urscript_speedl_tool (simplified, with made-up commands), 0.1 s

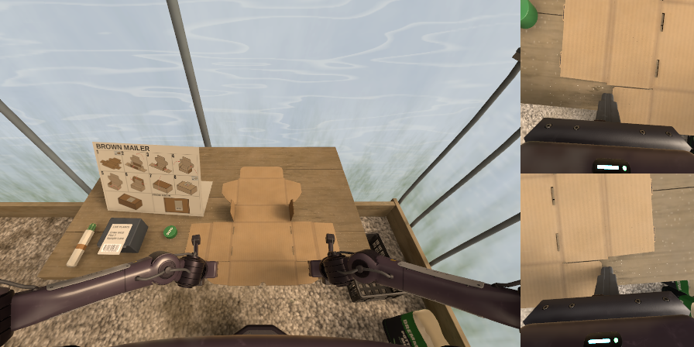R 213 797 241, 1 95 31, 100 -2 1, 0. L -194 797 238, -3 95 31, 100 2 1, 0. Base. Head 0 49. Camera 1626, 0 76 65, 100 0 0

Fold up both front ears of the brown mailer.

right: speedl(in_tool([-0.001, -0.002, -0.010, 0.00, 0.00, 0.00]), a=5)
right: rq_move(255)
left: speedl(in_tool([0.006, 0.006, -0.018, 0.00, 0.00, 0.00]), a=5)
left: rq_move(255)
set_base([0.000, 0.000, 0.00])
set_head([0.00, 0.00])
